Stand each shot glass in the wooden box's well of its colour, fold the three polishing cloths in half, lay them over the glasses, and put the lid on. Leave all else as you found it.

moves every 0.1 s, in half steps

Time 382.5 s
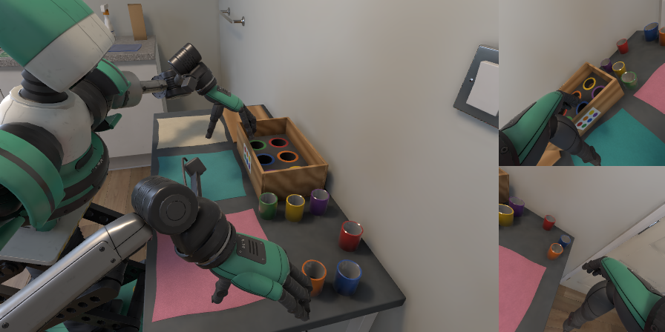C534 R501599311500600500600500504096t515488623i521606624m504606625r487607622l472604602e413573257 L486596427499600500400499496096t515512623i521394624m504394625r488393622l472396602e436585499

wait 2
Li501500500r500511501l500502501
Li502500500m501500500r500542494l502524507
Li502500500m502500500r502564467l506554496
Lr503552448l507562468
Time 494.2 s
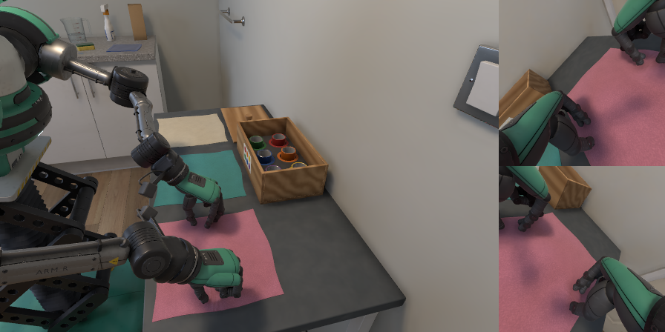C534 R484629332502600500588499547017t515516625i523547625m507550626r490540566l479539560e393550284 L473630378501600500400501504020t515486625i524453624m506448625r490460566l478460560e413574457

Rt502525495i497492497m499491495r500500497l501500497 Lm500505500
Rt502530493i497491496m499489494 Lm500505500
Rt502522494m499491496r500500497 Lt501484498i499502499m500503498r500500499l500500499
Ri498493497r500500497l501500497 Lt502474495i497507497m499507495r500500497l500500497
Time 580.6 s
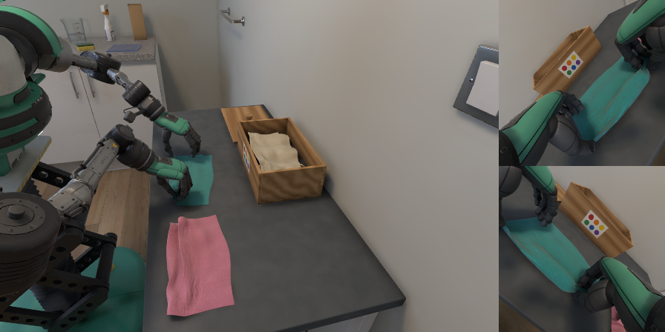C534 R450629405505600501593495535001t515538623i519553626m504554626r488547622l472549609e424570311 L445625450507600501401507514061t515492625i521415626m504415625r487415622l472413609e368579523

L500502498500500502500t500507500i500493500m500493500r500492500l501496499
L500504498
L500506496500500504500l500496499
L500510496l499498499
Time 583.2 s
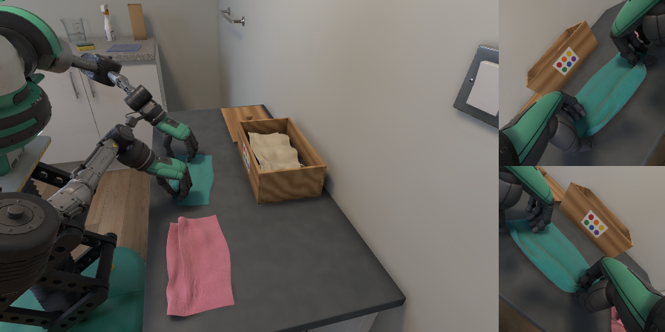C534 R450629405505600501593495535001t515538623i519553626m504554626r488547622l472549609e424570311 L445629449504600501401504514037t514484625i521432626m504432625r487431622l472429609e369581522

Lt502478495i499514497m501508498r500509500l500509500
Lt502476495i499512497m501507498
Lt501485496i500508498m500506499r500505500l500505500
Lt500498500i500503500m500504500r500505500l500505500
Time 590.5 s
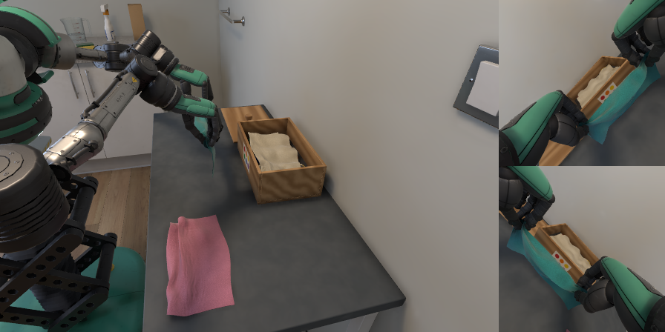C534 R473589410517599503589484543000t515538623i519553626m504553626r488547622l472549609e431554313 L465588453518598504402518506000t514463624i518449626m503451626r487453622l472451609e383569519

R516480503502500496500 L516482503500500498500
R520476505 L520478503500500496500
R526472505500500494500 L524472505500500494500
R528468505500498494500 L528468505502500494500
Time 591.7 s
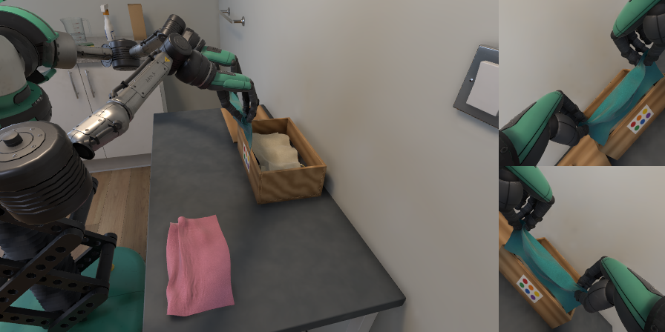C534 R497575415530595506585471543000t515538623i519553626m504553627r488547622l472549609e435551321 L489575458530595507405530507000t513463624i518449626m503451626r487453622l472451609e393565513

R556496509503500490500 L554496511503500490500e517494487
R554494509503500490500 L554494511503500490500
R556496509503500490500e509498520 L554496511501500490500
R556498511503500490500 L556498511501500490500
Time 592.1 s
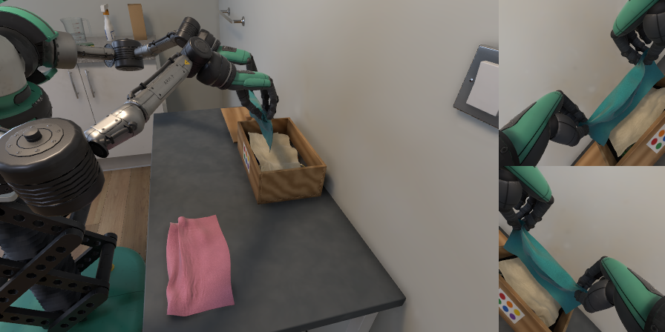C534 R509574417536593507583465542000t515538623i519553626m504553627r488547622l472549609e437552325 L501574460536593508407536507000t513463624i518449626m503451626r487453622l472451609e397564510

R556500511503500490500 L556500511503500490500
R556502511503500490500 L554502511503500490500
R556502511503500490500 L554504511503500490500
R554504509503500490500 L552504511502500492500
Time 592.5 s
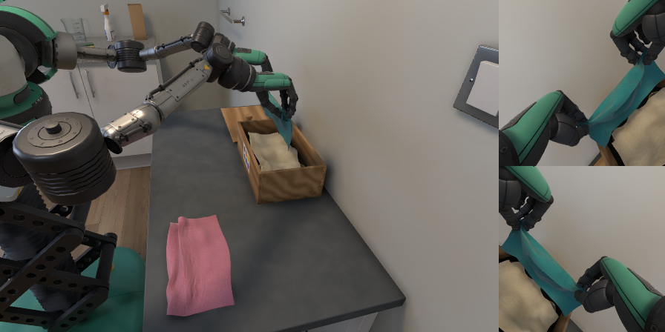C534 R521574419542590509581459542000t515538623i519553626m504553627r488547622l472549609e439553331 L513575462542590509409542508000t513463624i518449626m503451626r487453622l472451609e401564505

R548506509502500492500 L550504509500500492500
R544504508500500492500 L544504508500500492500
R538504508500500492500e507498522 L538504508500500492500
R532504508502500494500 L532502506502500494500
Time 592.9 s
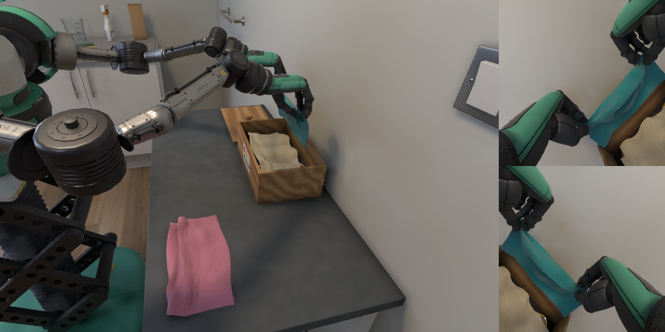C534 R531576421546588509579454542000t515538623i519553626m504553627r488547622l472549609e441553336 L522576464547588509412546508000t513463624i518449626m503451626r487453622l472451609e405564500

R526502503502500494500 L524502505502500494500
R520500503 L518500503
R512500501 L512502503
R506500502500500498500 L508498500500500498500
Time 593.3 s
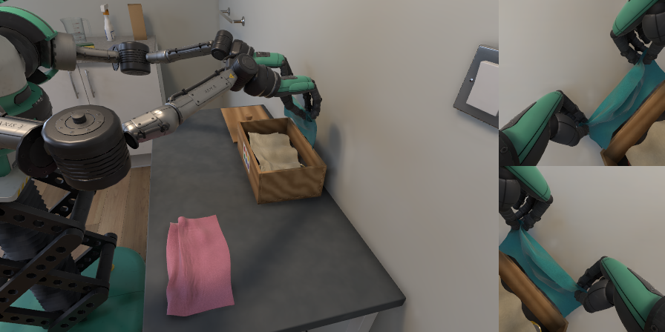C534 R536576422548587510578452541000t515538623i519553626m504553627r488547622l472549609e442554339 L527576465549587510413548508000t513463624i518449626m503451626r487453622l472451609e406564497

hold
hold
R500498500
hold
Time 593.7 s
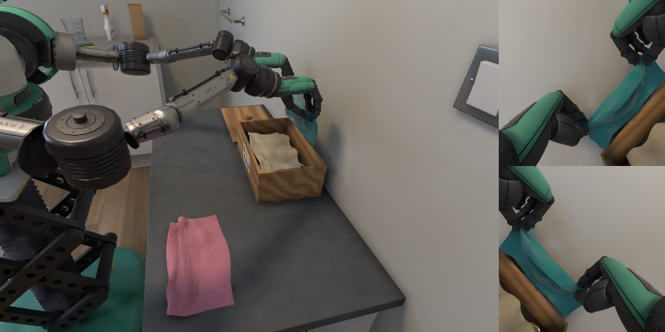C534 R536576422549587510577452541000t515538623i519553626m504554627r488547622l472549609e442554339 L527576465549586510413549508000t513463624i518449626m503451626r487453622l472451609e407564497

hold
L500500500
hold
hold
hold
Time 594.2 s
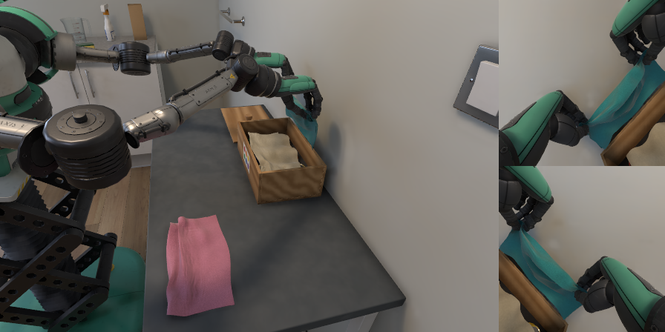C534 R536576422549587510577452541000t515538623i519553626m504554627r488547622l472549609e442554339 L528576465549586510413549508000t513463624i518449626m503451626r487453622l472451609e407564497

hold
hold
hold
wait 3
R500502498 L498502500
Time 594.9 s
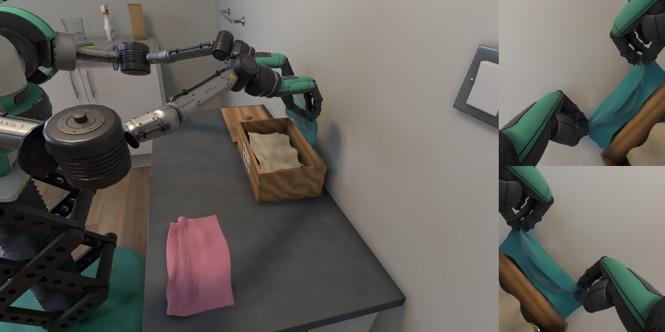C534 R536576422549587510577452541000t515538623i519553626m504554627r488547622l472549609e442554339 L528576465549586510413549508000t513463624i518449626m503451626r487453622l472451609e407564497

R500504498 L500504500
R500510500 L500510500
R500516500 L500514500e498500502
R500522500 L500522500
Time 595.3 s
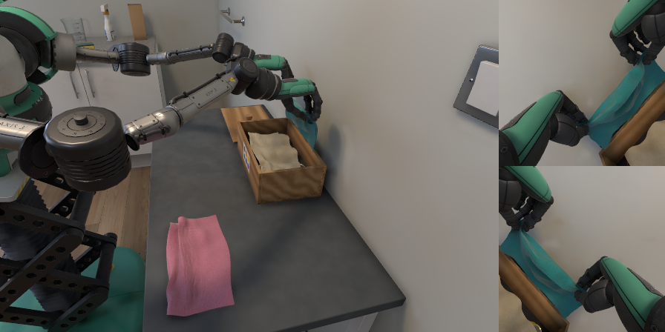C534 R536578422549587510577452541000t515538623i519553626m504554627r488547622l472549609e442555339 L528578465549586510413549508000t513463624i518449626m503451626r487453622l472451609e406564497

R500524498 L500524500
R500528498 L500530500
R500530498 L500530500498500500500
R498530500 L500530500
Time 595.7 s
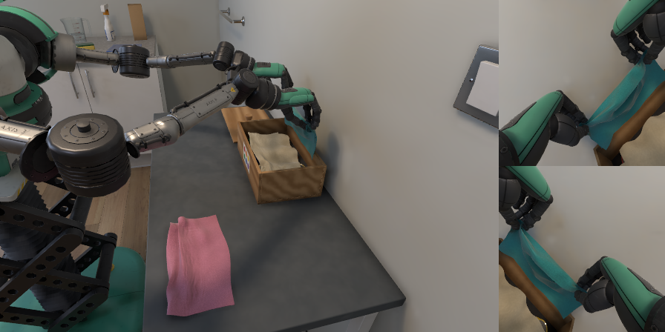C534 R536584422549587510577452541000t515538623i519553626m504553627r488547622l472549609e441557339 L528584465549586510413549508000t513463624i518449626m503451626r487453622l472451609e406567497

R498528500 L498528500
R496528500 L496528500
R494528498 L494528498
R490526497 L492528498500500502500
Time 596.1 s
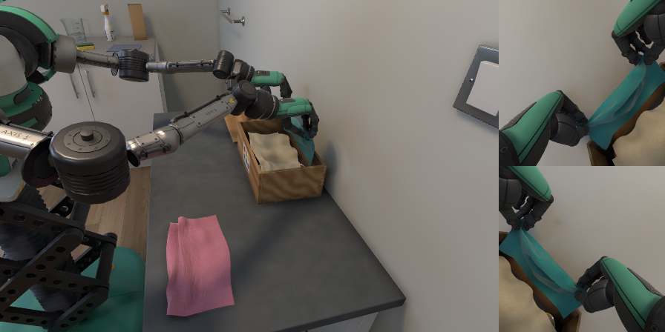C534 R536590422549587510577452541000t515538623i519553626m504554627r488547622l472549609e441561339 L527590465549586510413549508000t513463624i518449626m503451626r487453622l472451609e405570497

R488526497500500502500 L488526497
R484522497498500504500 L484522497500500504500
R480522497498500506500e498500492 L480522497500500504500
R480520497500500506500e499498490 L480520497500500506500
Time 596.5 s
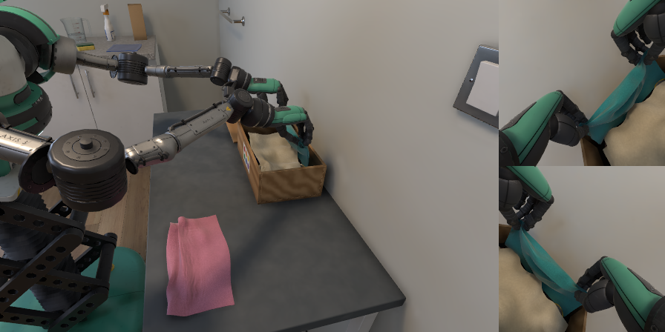C534 R533596421547588509578454542000t515538623i519553626m504553627r488547622l472549609e440562337 L524596464547588509412547508000t513463624i518449626m503451626r487453622l472451609e403573498

R480518495500500506500 L480518497498500506500
R478518495498500506500 L478518495498500506500
R476516495498500506500 L476516495498500506500
R474514497500500506500 L476514495500500508500
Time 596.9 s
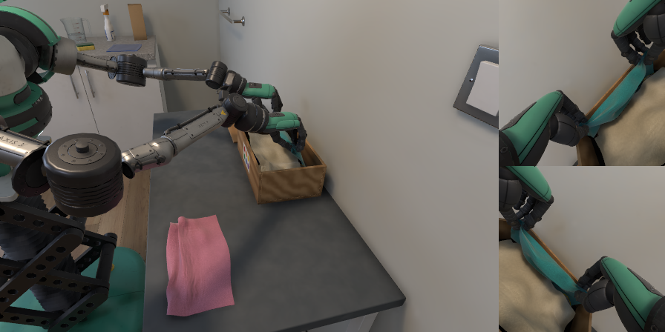C534 R528600420543590509580457542000t515538623i519553626m504553627r488547622l472549609e439563335 L519600463543590508410543507000t513463624i518449626m503451626r487453622l472451609e401575500

R474512495500500508500 L474512497500500508500e491498514
R474512495498500508500 L474512495500500508500
R474510495498500508500 L474510495498500508500
R474510495498500508500 L474510495498500508500
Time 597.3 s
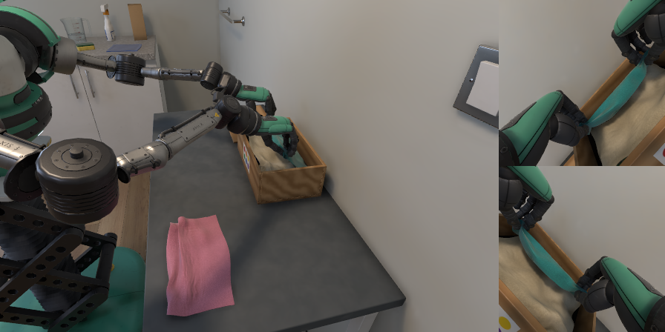C534 R522603419538592508582462542000t515538623i519553626m504553627r488547622l472549609e438564332 L514603462538592508408538507000t513463624i518449626m503451626r487453622l472451609e399575502

R476508495500500508500 L474508495498500506500
R478508497500500506500 L478508495500500506500
R482506497500500504500 L482506497
R488502497498500504500 L488502497500500504500
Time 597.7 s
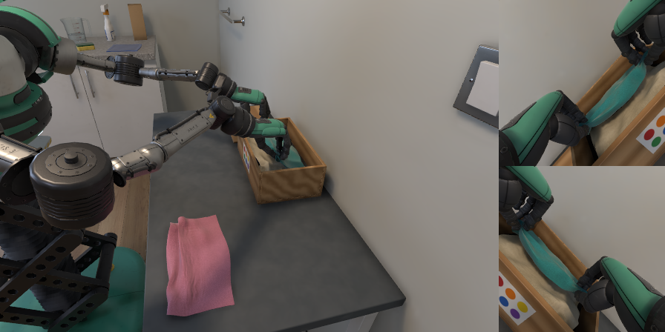C534 R518604418534594507584466542000t515538623i519553626m504553627r488547622l472549609e437564330 L509604461535594507406534507000t513463624i518449626m503451626r487453622l472451609e397576504

R494500498 L494502498
R496500500 L498500498
hold
hold
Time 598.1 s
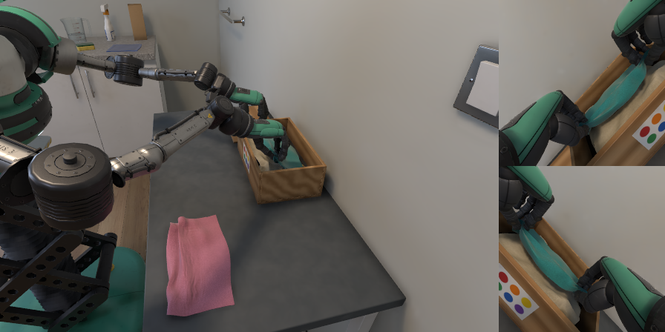C534 R517605418533594506584467542000t515538623i519553626m504553627r488547622l472549609e437564330 L508605461533594507406533506000t513463624i518449626m503451626r487453622l472451609e397576504

R500498500
Ri500486495 Lr500499500
Rt502512496i501493497m500497497r499505501l499505501 Lt503485495i502509497m501502498r500494500l499495501
Rt501499500i501506500m500507499r500510500l499511501 Lt502500499i503492501m501489500r499488500l499486501
Rt500489501i501509499m500511499r499522502l499518501 Lt501510500i502485500m500483499r500481500l500479501
Rt500487501i500514499m501512499r500517501l501516500 Lt500513501i500484500m501484500l500486500
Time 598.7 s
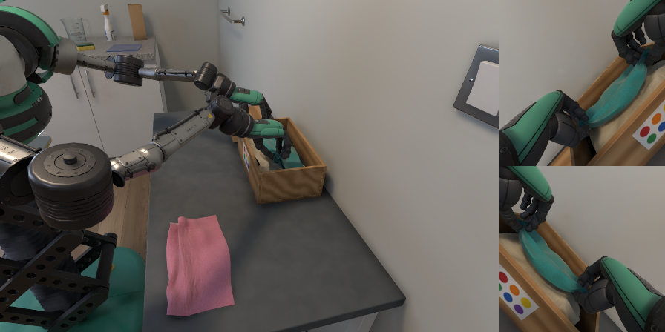C534 R517605418533594506584467543012t515533624i521559625m504561625r487562623l471563610e437564330 L508605461533594507406533506012t515467623i521440626m504439625r487439622l471435611e397576504

Rt499488501i500512500m500510500r500510499l501510499 Lt500512501i500486499m501488499r501489500l501495499
Rt500495500i500507500m500505500r501503498l501505499 Lt500505500i500495499m501495500l501497499
Rt500499500 Lt500501500m500499500l501497499
Li500501500
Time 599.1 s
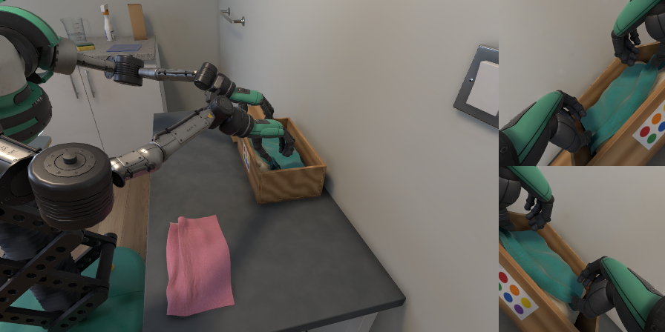C534 R517605418533594506584467543028t515526624i521568625m504568625r488569621l472570609e437564330 L508605461533594507406533506028t515475624i521432625m504432625r487431622l472430609e397576504

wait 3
R498496500 L498496500
R496494500 L496494500
R494492500 L494490500
R494490500502500500500 L492490500
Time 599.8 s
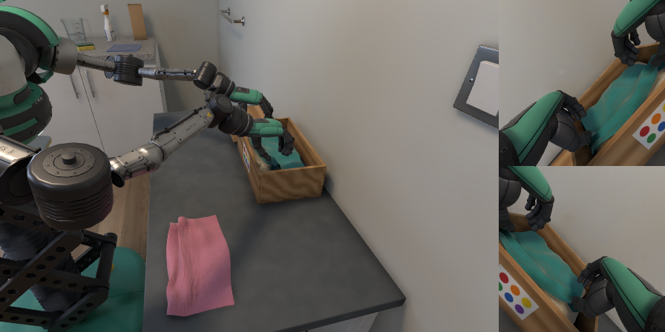C534 R516604418533594506584467543027t515526624i521568625m504568625r488569621l472571609e437564329 L508604461533594507406533506027t515474624i521432625m504432625r487431622l472430609e396576504

R492486498 L490488499
R490486497 L490486499
R488484497 L488484497
R486482497 L486482497
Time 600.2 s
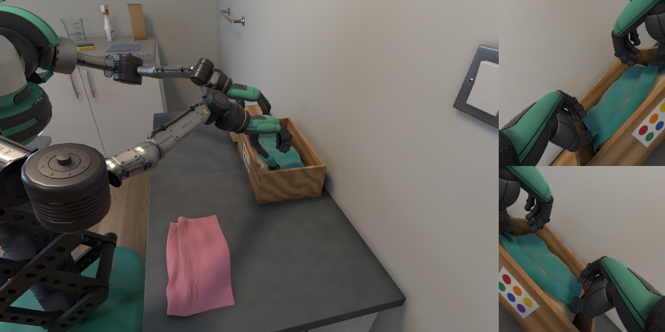C534 R514601417533594507584467542027t515526624i521568625m504568625r488569621l472571609e437563328 L506601461534594507406533506027t515474624i521432625m504432625r487431622l472430609e396575506

R484482497 L484480497
R484482497 L484480497
R484480497e499484490 L484478495500502502500
R484478495498500502500e501482490 L484478495
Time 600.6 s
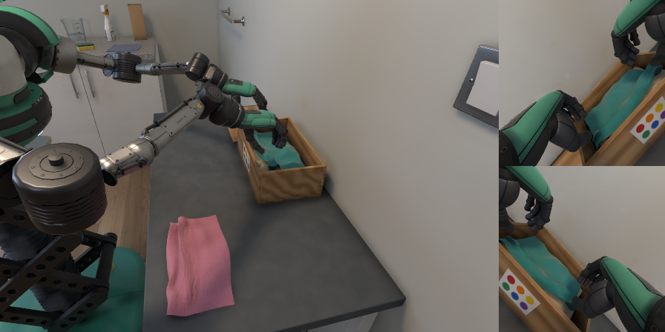C534 R511597417533594507584467542027t515526624i521568625m504568625r488569621l472571609e436561326 L502597460533594507406533507027t515474624i521432625m504432625r487431622l472430609e395574507

R482476495498500504500 L482476493500500502500
R482480495 L482478495500500504500e500488508
R486478495500500502500 L486478495e500484508
R488484495500500502500 L488484497500500502500
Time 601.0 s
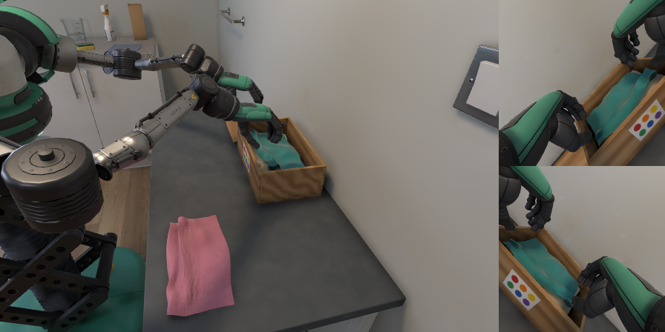C534 R508593416532595506585469542027t515526624i521568625m504568625r488569621l472571609e436558324 L499593459532595507405531507027t515474624i521432625m504432625r487431622l472430609e394572509

R492490498 L490490497498500502500
R496492500500500502500 L496492500
R498496500 L498496500
hold
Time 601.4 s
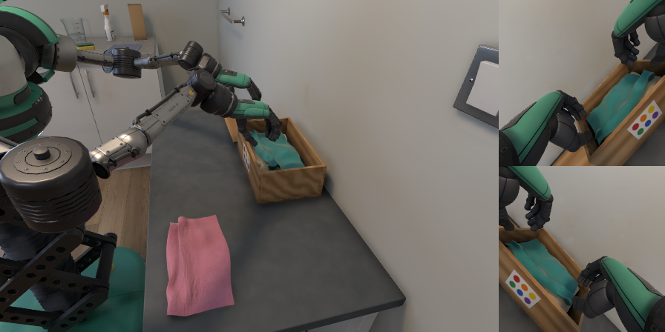C534 R507591415531595506585470543027t515526624i521568625m504568625r488569621l472571609e436558323 L498591459531595506405530507027t515474624i521432625m504432625r487431622l472430609e394571510

hold
hold
R496500496t500494500i500506500m500506500r500506500l500506500 L496500494t500506500i500494500m500494500r500494500l500494500
R493500490t500488500i500512500m500512500r500512500l500512500 L495502488500500502500t500511500i500489500m500489500r500489500l500490500
R489500479500500502500t500486500i500513500m500513500r500512500l501511500 L487502479
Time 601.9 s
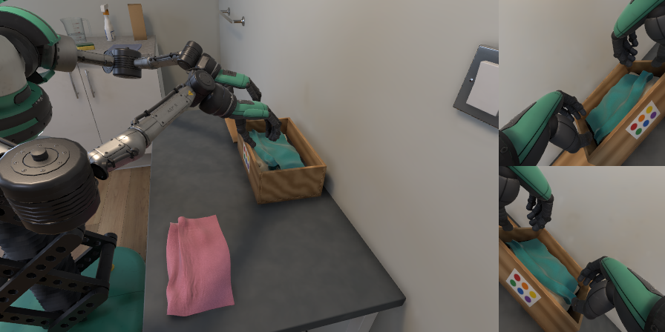C534 R506591414531595506585470543038t515521624i521574625m504573625r488574621l472576610e435558322 L497591458530595506405530507037t515479624i521427625m504427625r487426622l472424609e394571509

R484500469500500504500m500509500r500509500l501507500 L482500469500500504500m500494500l500494500
R476502457500500504500l500504500 L476502459500498504500
R469502448500500504500 L471502448500498504500
R465502440498500506500 L465502438498500506500
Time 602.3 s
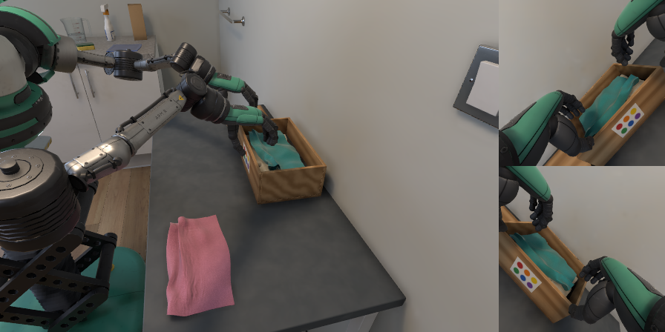C534 R501592406528596506586472543056t515511624i521582625m504582625r488583621l472585610e431558314 L492592450528596506404527506049t515485624i521421625m504421625r487420622l472419609e396573507

R463502434498500506500 L463502434498500508500
R462502432498500506500 L462502432498500508500
R460504432500500508500 L462502432500500506500e522500471
R462504432500500508500 L462504432500498506500
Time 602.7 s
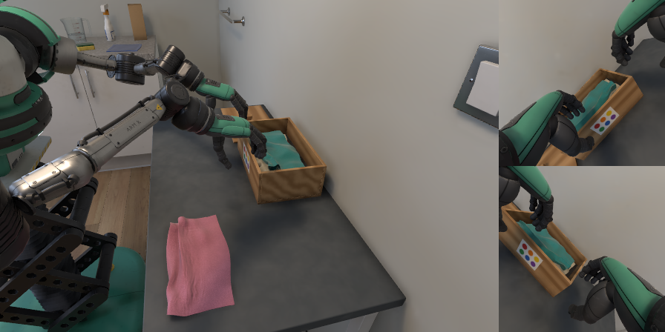C534 R493592392524597505587476543056t515511624i521582625m504582625r488583621l472585609e422556302 L484593436523597505403523505049t515485624i521421625m504421625r487420622l472419609e400574501

R462504432498500506500 L462504432498498508500
R461504434498500506500 L462506432498500508500
R463506434500500506500 L464508432498500508500
R466510432500500506500 L466512432500500506500
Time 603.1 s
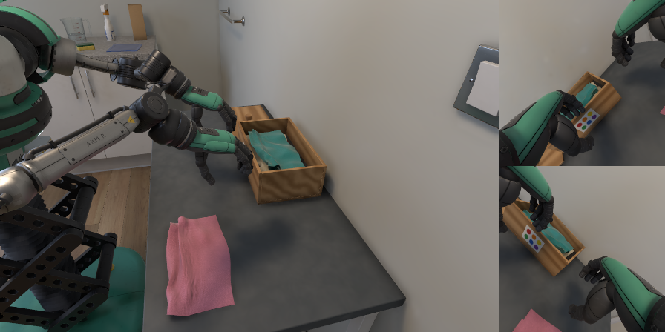C534 R485594378520598504588480543056t515511624i521582625m504582625r488583621l472585609e409552292 L476594421518598503402518504049t515485624i521421625m504421625r487420622l472419609e404575493

R468516430498500506500 L468516432500500506500
R470520432498500506500 L472520432498500506500e516506455
R472524432 L474524431498500506500e516506453
R474526433500502504500 L474526433500500506500e513508449
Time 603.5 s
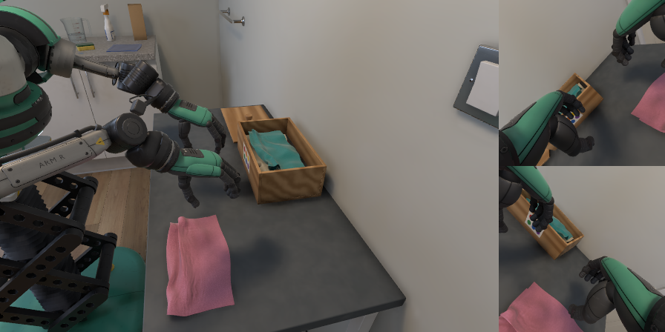C534 R478598364517598504589483543056t515511624i521582625m504582625r488583621l472585609e395548285 L470598407514599503401514504049t515485624i521421625m504421625r487420622l472419609e408577484

R474528431500502506500 L472528432500500506500e511512446
R474526431 L472526430498500506500e509510446
R474526431498500504500 L474528431498500506500
R474524433498500504500 L474526433498500504500
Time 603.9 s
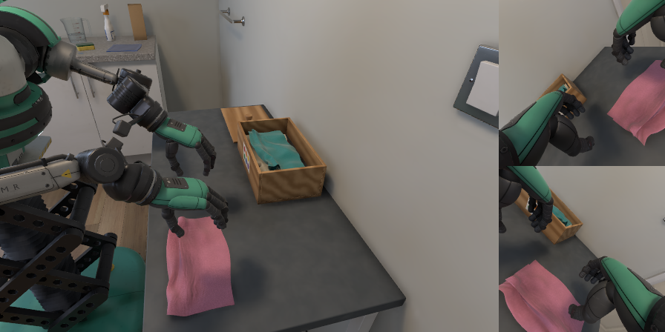C534 R473604349514599503589486543056t515511624i521582625m504582625r488583621l472585609e382543281 L464604392509600502401509504049t515485624i521421625m504421625r487420622l472419609e410579472

R474526433500500506500e446484495 L474528433498500504500e507496448
R474528433 L474528433500500506500e515476453
R475530435500500504500 L475528437500500506500e518466457
R479538447 L479536447e514474467
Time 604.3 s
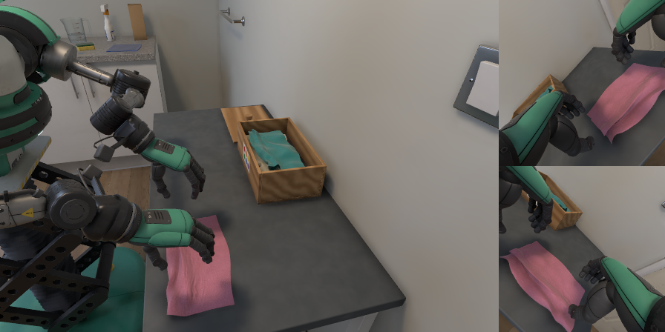C534 R467610335511599503590489543056t515511624i521582625m504582625r488583621l472585609e371539281 L458610379506600502400506503049t515485624i521421625m504421625r487420622l472419609e412576462

R486542463 L484542461498500502500e507484474
R491542478 L491540476e501496482
R493536486 L495534486
R496526492 L496526492
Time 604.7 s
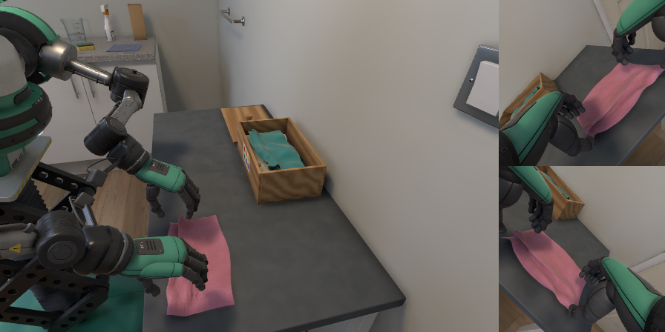C534 R465618329511599503590489543056t515511624i521582625m504582625r488583621l472585609e370539281 L456619372505600501400505503049t515485624i521421625m504421625r487420622l472419609e413574457

R496516494 L496516496
R498506498 L498506498
hold
hold
R500500500 L500500500
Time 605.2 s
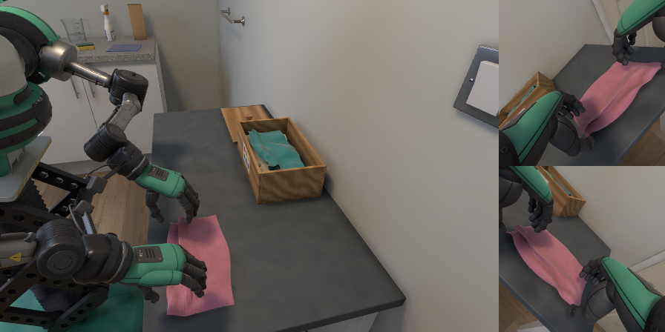C534 R464620328510599503590489543056t515511624i521582625m504582625r488583621l472585609e370539281 L455621372505600501400505503049t515485624i521421625m504421625r487420622l472419609e412576457

R500502500 L500504500
R500506502 L500506500
R500508502 L500508500
R500512502 L502512502
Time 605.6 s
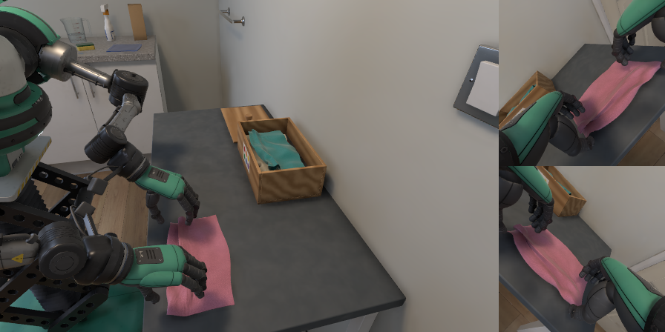C534 R464621328510599503590489543056t515511624i521582625m504582625r488583621l472585609e371539281 L455622372505600501400505503049t515485624i521421625m504421625r487420622l472419609e412576457

R500514502498500502500 L500516502
R500518502 L500520502
R500518500 L500520500
R500518502 L500520500
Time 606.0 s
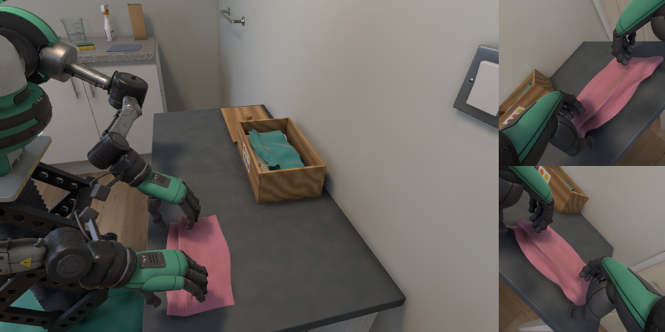C534 R464625329510600502590491543056t515511624i521582625m504582625r488583621l472585609e373540281 L456626372505600501400505503049t515485624i521421625m504421625r487420622l472419609e411578457

R500516502500502500500 L500516500
R500512502 L500514502
R500510500 L500510502
R500508500 L500508500
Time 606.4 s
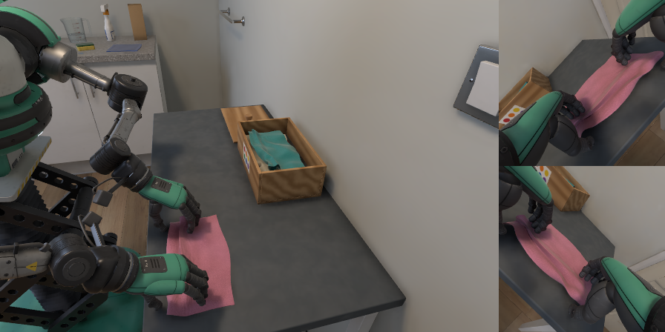C534 R464628329510600502590491542056t515511624i521582625m504582625r488583621l472585610e374541280 L456629372505600501400505503049t515485624i521421625m504421625r487420622l472419609e411579457

hold
L500502500
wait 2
Rt500507500i500494500m500494500r500494500l500496500 Lt501494500i500506500m500506500r500506500l500505500
R500502500t500513500i500489500m500489500r500489500l500490500 Lt501489500i500511500m500511500r500511500l500511500
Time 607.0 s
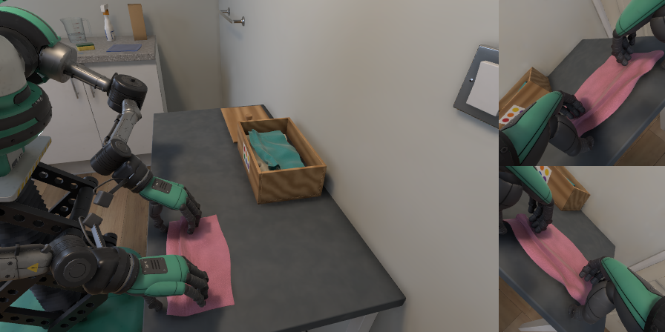C534 R464629329510600502590491542055t515512624i521581625m504581625r488582621l472584610e375541280 L456630372505600501400505503048t514485624i521422625m504422625r487421622l472419609e410579457

Rt500513500i500488500m500488500r500488500l500489500 L500502500500500498500t501493500i500502500m500501500r500506500l500506500
Rt500501500i500500501m500499500r500494500l500494500 Lt501485498i500505499m500502499r500504500l500505500
Rt501506499i500498500m500499499r500495500l500495500 Lt502477495i500509498m500504499r500504500l500503500
Rt501515497i500493499m500497499r500496500l500495500 Lt502477494i500512498m500507499
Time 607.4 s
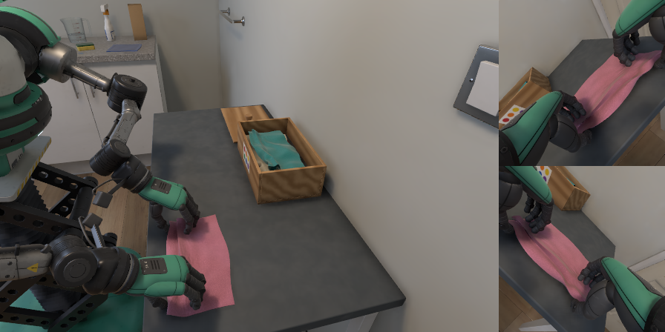C534 R464629329509600502590491542038t515520624i521574626m504574625r488571621l472574610e375542280 L456630372505600501400505503025t516470623i521431625m504428625r487430622l472428609e410579457

Rt502523494i500487497m500493498 Lt501484495i500510498m500507499r500504500l500504500
Rt501520495i500489498m500493499r500497500l500497500 Lt500493498i500506499m500506499r500505500l501505500
Rt501512496i500492498m500494499r500496500l500496500 Lt499502502i500502500r500505500l501506500
R500500500t500503500i500496500r500495500l500496500 Lt499506503i500499501m500501500
